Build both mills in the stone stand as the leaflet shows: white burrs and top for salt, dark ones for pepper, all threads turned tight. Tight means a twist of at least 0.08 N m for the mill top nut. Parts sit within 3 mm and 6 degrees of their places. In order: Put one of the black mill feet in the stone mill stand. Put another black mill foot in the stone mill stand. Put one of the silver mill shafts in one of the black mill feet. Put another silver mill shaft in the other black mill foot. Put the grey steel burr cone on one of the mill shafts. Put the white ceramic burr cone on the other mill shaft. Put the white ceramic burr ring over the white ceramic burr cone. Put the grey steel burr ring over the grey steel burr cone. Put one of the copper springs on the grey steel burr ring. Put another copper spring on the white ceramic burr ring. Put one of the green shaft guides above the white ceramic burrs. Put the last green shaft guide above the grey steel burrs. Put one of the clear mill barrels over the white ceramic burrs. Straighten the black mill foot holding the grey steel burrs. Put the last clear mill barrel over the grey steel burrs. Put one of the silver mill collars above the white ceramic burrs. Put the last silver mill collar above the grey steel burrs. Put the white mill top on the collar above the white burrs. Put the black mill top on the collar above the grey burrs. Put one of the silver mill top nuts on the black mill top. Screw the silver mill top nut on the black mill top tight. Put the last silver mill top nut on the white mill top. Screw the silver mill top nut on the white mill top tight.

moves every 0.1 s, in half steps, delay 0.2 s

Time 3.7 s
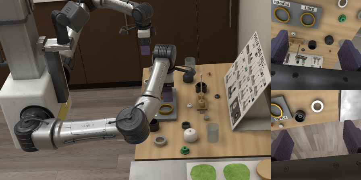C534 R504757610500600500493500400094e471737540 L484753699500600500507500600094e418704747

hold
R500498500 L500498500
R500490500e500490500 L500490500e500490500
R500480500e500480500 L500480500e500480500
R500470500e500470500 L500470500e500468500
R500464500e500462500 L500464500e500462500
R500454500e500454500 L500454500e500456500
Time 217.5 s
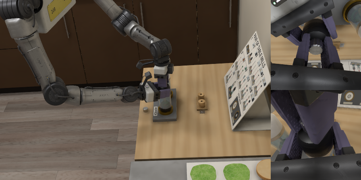C534 R503787662592517535536500407055e388750624 L501779661500600500547500588024e462732733

L500500500500612500500
L500500500498612499500
L500500500498612499500
L501500498498612499500
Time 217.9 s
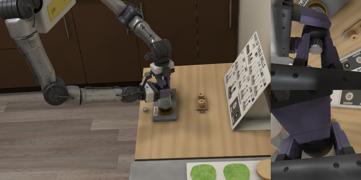C534 R504787662592518535536500407055e388750624 L501779661500600500596501527024e469727736

L501500498499612497500
L500500500499612497500
L500500500499614497500
L503500499498612499500
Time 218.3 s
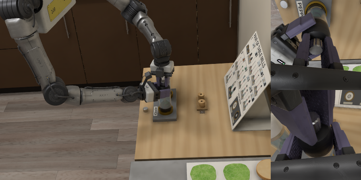C534 R503787662592517535536500407055e388750624 L500779661500600500586500450024e475722738

L503500499498612499500
L501500498499612497500
L501500498499612497500
L501500498498614499500e524468500
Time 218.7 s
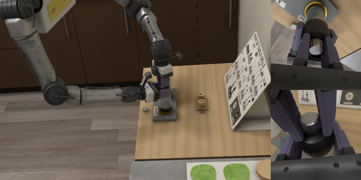C534 R504787662592518535536500407055e388750624 L501779661499600500524500403024e480716738

L501500498498612499500
L501500498498612499500
L501500498498612499500
L501500498498586499500
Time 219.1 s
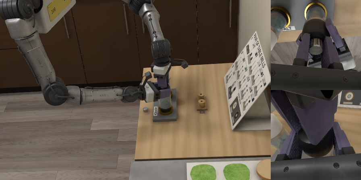C534 R504787662592518535536500407055e388750624 L501780661500600500448500415024e484710737

L500500500498542499500
hold
hold
L501500498500500500510
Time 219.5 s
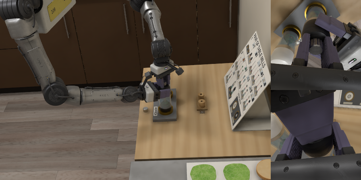C534 R504787662592518535536500407055e388750624 L501780661500600500419500441024e485708737

L501500498500500500509
hold
hold
hold
hold
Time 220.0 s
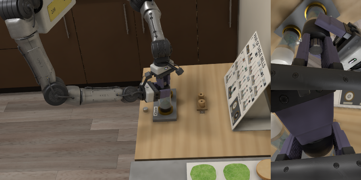C534 R504787662592518535536500407055e388750624 L501779661500600500419500441032e485708737

hold
L500500500500472500500
L500500500500428500500
L500500500500398500500
L500500500500388500500
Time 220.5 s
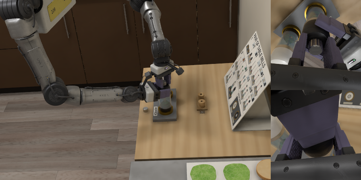C534 R504787662592518535536500407055e388750624 L501779660500600499428500431033e484709737

L500500500500388500500
L500502500500388500500
L500502500500388500500
L500500500500388500500
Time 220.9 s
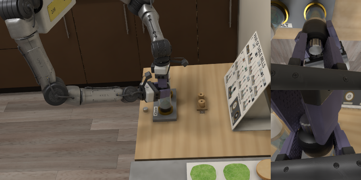C534 R504787662592518535536500407055e388750624 L501779661500600499498499400033e481715738

L498500499500388500500
L498500499500388500500e481522498
L498500499500388500500
L500500500499386502500
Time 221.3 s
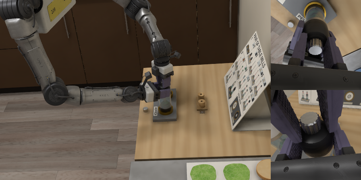C534 R504787662592518535536500407055e388750624 L501780661500600499570499428033e476720738

L500500500499386502500
L500502500502388501500
L500500500502388501500
L500500500500388500500
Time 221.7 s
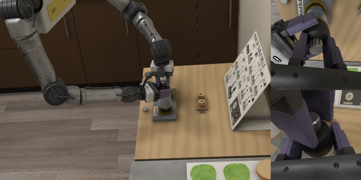C534 R504787662592518535536500407055e388750624 L501779661500600499600500501033e471726737

L500500500500388500500
L501500498500388500500
L500502500500388500500
L499502502500388500500
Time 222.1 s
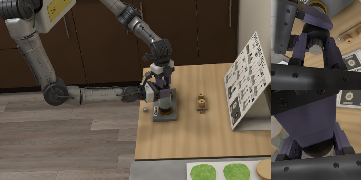C534 R504787662592518535536500407055e388750624 L501779660500600499569501572033e464731734

L498500499500388500500e465520481
L499498497502386501500
L501500498502386501500
L500502500500388500500
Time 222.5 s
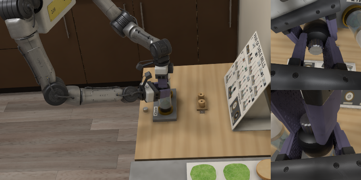C534 R504787662592518535536500407055e388750624 L501779661500600499497501600033e456736730

L500500500500388500500
L500500500500388500500e461514470
L498500499500388500500
L500500500501388498500
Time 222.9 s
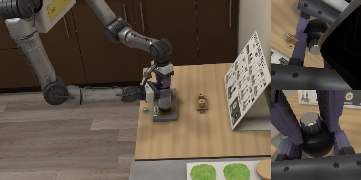C534 R504787662592518535536500407055e388750624 L501779661499600499426500567033e448739723

L500500500502388501500
L500500500502388501500e463504460
L500500500500416500500
L500500500501460498500
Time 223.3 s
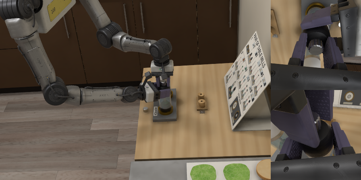C534 R504787662592518535536500407055e388750624 L501780661499600499400499493033e440741715

hold
L500500500500500500500
L500500500
L500500500500500500467
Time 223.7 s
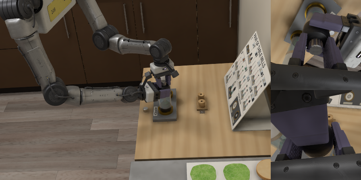C534 R504787662592518535536500407055e388750624 L501780661500600500406500466033e438741713

hold
hold
hold
hold
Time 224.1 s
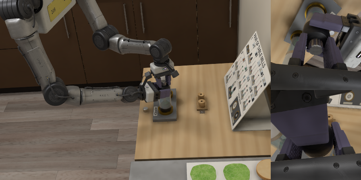C534 R504787662592518535536500407055e388750624 L501780661500600499406500466026e438741713

hold
hold
L500500500500528500500
L500500500500572500500
L500500500500602500500e539496541
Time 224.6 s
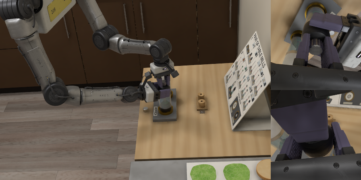C534 R504787662592518535536500407055e388750624 L501780661500600499406500467024e438741714

L500500500500610500500
L500500500500612500500
L500500500498612499500
L500500500498612499500
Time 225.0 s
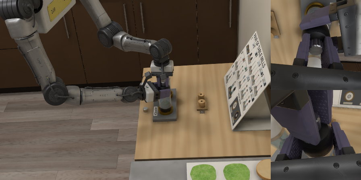C534 R504787662592518535536500407055e388750624 L501780661500600500407500536024e446740721

L501500498499612497500e545484537
L501500498499612497500
L503500499498612499500
L501500498498612499500
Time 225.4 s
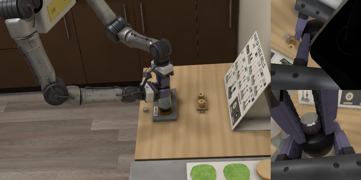C534 R504787662592517535536500407055e388750624 L501780661500600500461500592024e455737729

L501500498498614499500
L501500498498614499500
L501500498498612499500
L501500498498612499500
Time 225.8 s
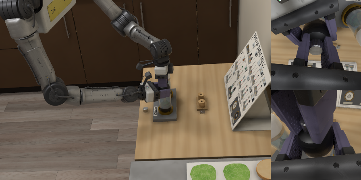C534 R504787662592518535536500407055e388750624 L501780661500600500539500592024e463732733

L501500498498612499500
L501500498498612499500
L501500498498612499500
L501500498498612499500
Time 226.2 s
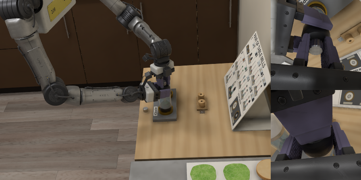C534 R504787662592518535536500407055e388750624 L501780661500600500593500537024e469727736

L501500498498612499500e534468508
L501500498498612499500
L501500498498614499500
L501500498499614497500
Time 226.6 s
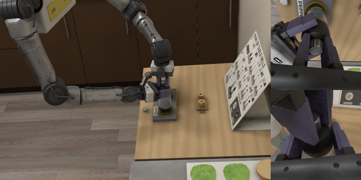C534 R504787662592518535536500407055e388750624 L501780661500600500591500459024e476721738

L501500498499612497500
L501500498499612497500
L501500498498612499500
L501500498498612499500
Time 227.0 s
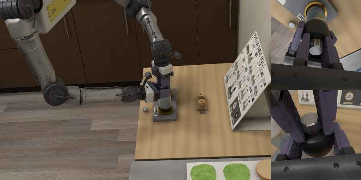C534 R504787662592517535536500407055e387750624 L501780661500600500534500406024e480715738

L501500498498612499500
L500500500498614499500
L500500500498612499500
L500500500498586499500
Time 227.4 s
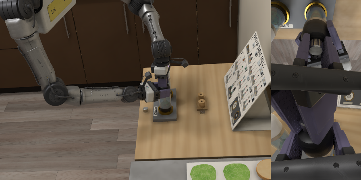C534 R504787662592518535536500407055e388750624 L501780661500600500456500410024e484710737

L501500498498542499500
hold
hold
L501500498500500500510
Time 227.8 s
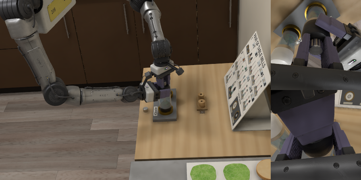C534 R504787662592518535536500407055e388750624 L501780661500600500419500441024e485708737

L501500498500500500509
hold
L500500500498500499500
hold
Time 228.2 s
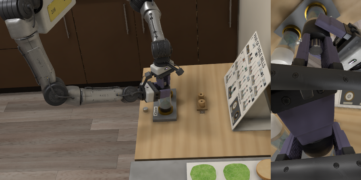C534 R504787662592518535536500407055e388750624 L501780661500600500419500441024e485708737

hold
L500500500500496500500
L499500502500482500500
L499500502500462500500
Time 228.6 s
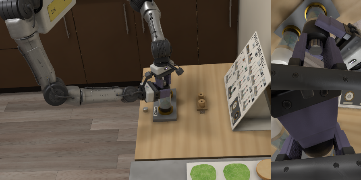C534 R504787662592518535536500407055e388750624 L501780661500600500420500440033e485708737

L499500502500432500500
L498500499500406500500
L498500499500394500500e486518503
L500500500500390500500
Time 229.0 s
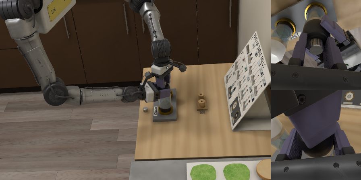C534 R504787662592518535536500407055e388750624 L501780661500600499453500412033e483711738

L500500500500390500500
L500502500499390502500
L500502500499390502500
L500500500500390500500
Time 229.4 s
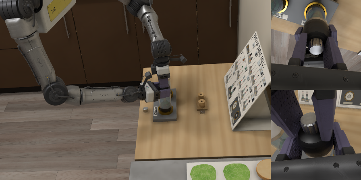C534 R504787662592518535536500407055e388750624 L500780661500600499528499404033e480716738

L498500499502390501500
L498500499502390501500
L500502500500390500500
L500500500500390500500
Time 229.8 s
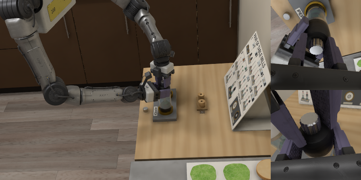C534 R504787662592518535536500407055e388750624 L500780661500600500588500452033e475721738

L500500500500390500500
L500500500500390500500e477524492
L500502500500390500500
L500500500500390500500
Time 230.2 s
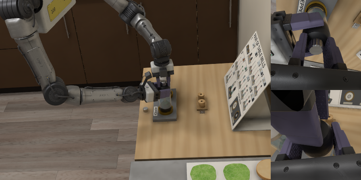C534 R504787662592518535536500407055e388750624 L500780661500600499596500528033e469727737

L498500499500392500500
L498500499500390500500
L502500501500390500500
L500500500500390500500
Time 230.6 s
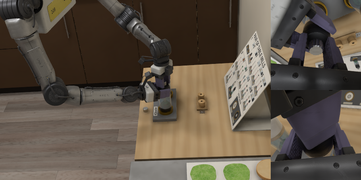C534 R504787662592518535536500407055e388750624 L501780661500600499549501587033e463732734

L500500500502390501500
L498500499500390500500e465518476
L498500499500390500500
L500500500500392500500
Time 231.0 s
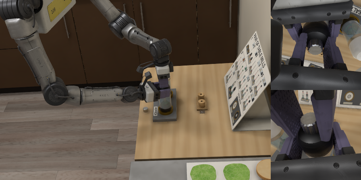C534 R504787662592518535536500407055e388750624 L500780661500600499472500596033e455737729

L500502500500390500500
L500500500500390500500
L500500500500392500500e463510464
L501500498500392500500
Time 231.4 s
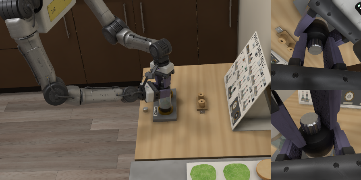C534 R504787662592518535536500407055e388750624 L501780661500600499413500549033e446740722

L500500500502390501500
L498500499502400501500e466502463
L498500499500438500500
hold
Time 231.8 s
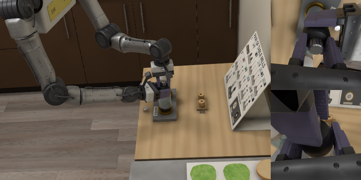C534 R504787662592517535536500407055e388750624 L500780661499600499403499476033e439741714

L502500501501496498500
hold
hold
L500500500500502500467
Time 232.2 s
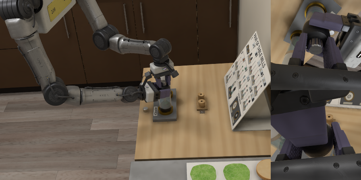C534 R504787662592518535536500407055e388750624 L501780661500600500406500465033e438741714

hold
hold
hold
hold
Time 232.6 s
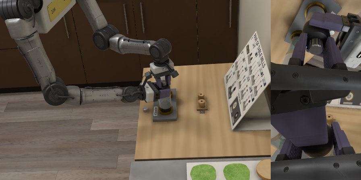C534 R504787662592518535536500407055e388750624 L501780661500600500406500466032e438741714

hold
L500500500500510500500
L500500500500548500500
L500500500500588500500
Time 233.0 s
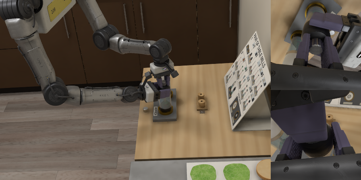C534 R504787662592517535536500407055e388750624 L501780661500600500405500468024e438741714

L500500500500608500500e541496542
L500500500500612500500
L500500500500614500500
L498500499500612500500
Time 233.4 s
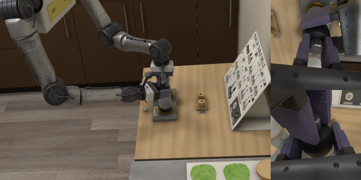C534 R504787662592517535536500407055e387750624 L501780661500600500407500536024e446740721

L498500499500612500500e543484536
L500500500500612500500
L500500500500612500500
L500500500498612499500
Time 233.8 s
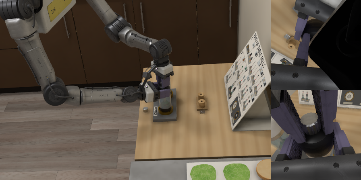C534 R503787662592517535536500407055e387750624 L501780661500600500461500592024e454737728

L500500500498612499500
L500500500498612499500
L500500500500612500500
L498500499500614500500
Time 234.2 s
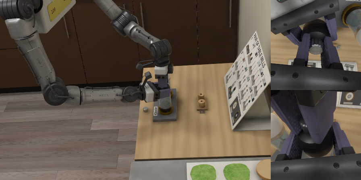C534 R503787662592518535536500407055e387750624 L501780661500600500538500592024e462733733

L498500499500614500500
L500500500500612500500e537468516
L500500500500612500500
L500500500500612500500
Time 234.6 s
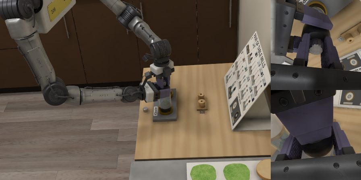C534 R503787662592517535536500407055e387750624 L501780661500600500593500536024e469727736

L500500500500612500500
L500500500500612500500
L500500500500612500500
L500500500498612499500
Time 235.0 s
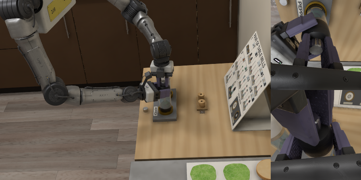C534 R504787662592518535536500407055e388750624 L501780661500600500591500459024e475721737

L500500500500612500500
L500500500500612500500
L500500500500612500500
L500500500498612499500
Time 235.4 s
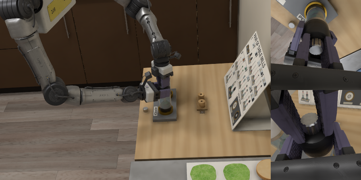C534 R504787662592518535536500407055e388750624 L501780661500600500534500406024e480716738

L500500500498612499500
L500500500500614500500
L500500500500614500500
L500500500500604500500
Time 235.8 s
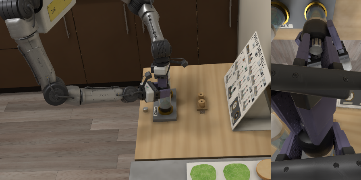C534 R504787662592518535536500407055e388750624 L500780661500600500456500410024e483711738

L500500500498564499500
hold
hold
L501500498500500500510
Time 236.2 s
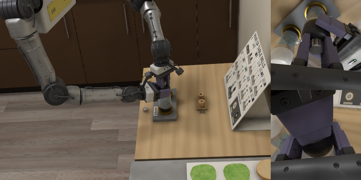C534 R504787662592518535536500407055e388750624 L500780661500600500419500441024e485708737

L501500498500500500509
hold
hold
hold
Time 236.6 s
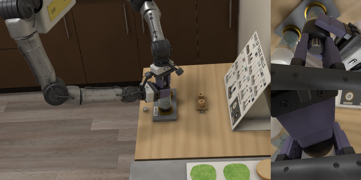C534 R504787662592518535536500407055e388750624 L501780661500600500419500441034e485708737

L500500500500472500500
L500500500500430500500
L499500502500398500500e489516504
L499500502500388500500
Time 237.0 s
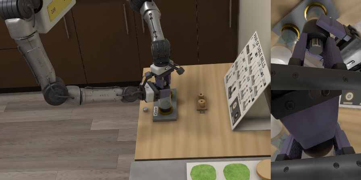C534 R504787662592518535536500407055e388750624 L501780661500600500434500425033e484709737

L500500500500388500500
L498502499500388500500
L500502500500388500500
L500500500500386500500
